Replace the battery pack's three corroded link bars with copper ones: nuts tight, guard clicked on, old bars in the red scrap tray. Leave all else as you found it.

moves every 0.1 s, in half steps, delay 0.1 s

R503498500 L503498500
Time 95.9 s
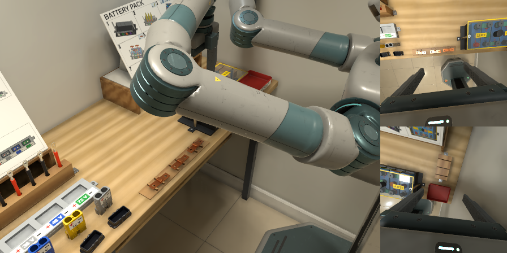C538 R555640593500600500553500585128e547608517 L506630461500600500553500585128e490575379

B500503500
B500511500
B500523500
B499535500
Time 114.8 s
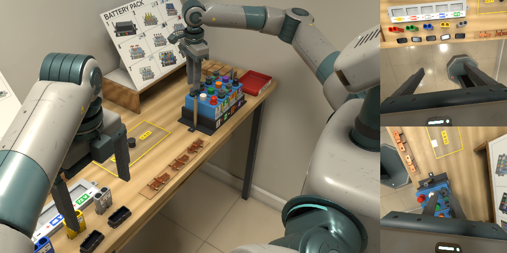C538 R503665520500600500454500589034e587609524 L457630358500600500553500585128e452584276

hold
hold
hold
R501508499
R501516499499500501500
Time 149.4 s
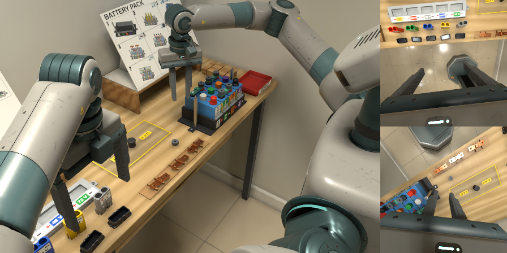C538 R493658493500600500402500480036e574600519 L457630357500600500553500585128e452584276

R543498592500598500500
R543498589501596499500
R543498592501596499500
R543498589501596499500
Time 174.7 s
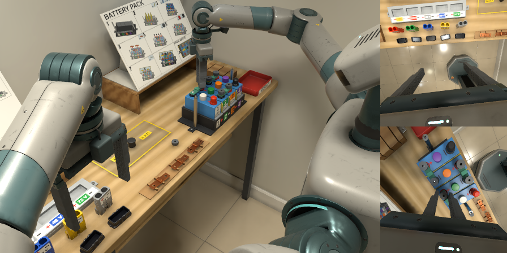C538 R510669531500600500512500401032e595610525 L457630358500600500553500585128e452584276

R503496500501644499500e496494499
R501498499501642499500
R501498499503642500500
R501500499501642499500
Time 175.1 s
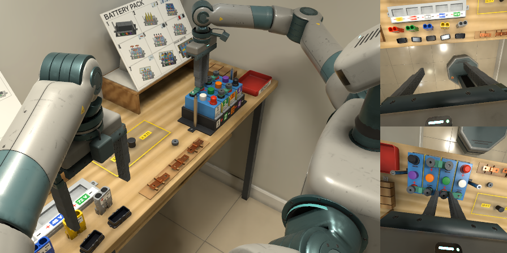C538 R510669531500600500435500424032e595609525 L457630358500600500553500585128e452584276

R501498499500644500500e496492499
R501498499500644500500
R501498499501644501500
R503498497501636499500
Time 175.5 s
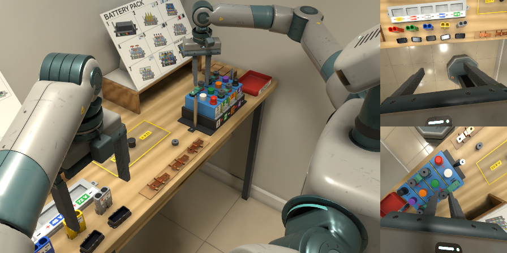C538 R510669531500600500400500497032e595608525 L457630358500600500553500585128e452584276

R501498499501600499500
R501498499500560500469
R501498499500522500500
R501498499500494500500
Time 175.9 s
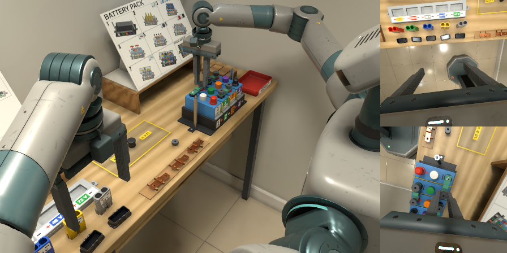C538 R510669531500600500413500550024e595608525 L457630358500600500553500585128e452584276

R501498499500448500500
R501496499500404500500e496498499
R501496499499372501500
R501496499499360501500
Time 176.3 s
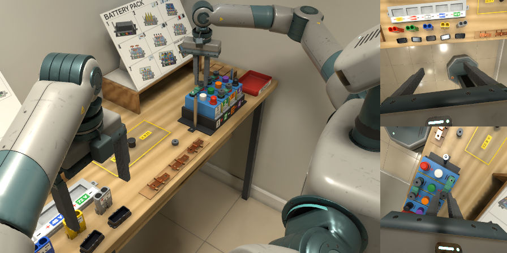C538 R510669531500600500402500520024e595608525 L457630358500600500553500585128e452584276

R501496499499358501500
R501496499499356501500
R501496499499356501500e494502500
R501496499499356501500
